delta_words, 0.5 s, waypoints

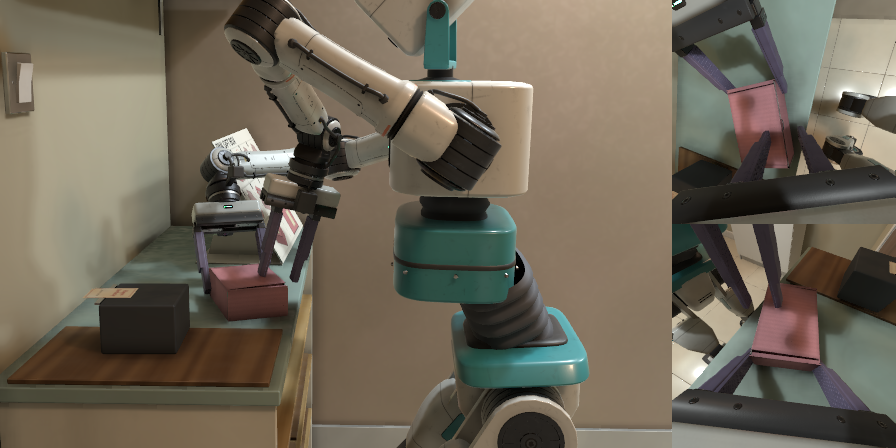R -181 390 1406, 21 78 -58, -94 0 -33, 103. L -98 348 1337, -27 96 2, 92 25 31, 49. Base. Camera 412, 0 19 98, 100 -1 0

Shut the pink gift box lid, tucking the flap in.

R left 2 cw 1 open 21 L left 19 up 59 near 23 tipaway 6 tipright 4 open 32 B500500500
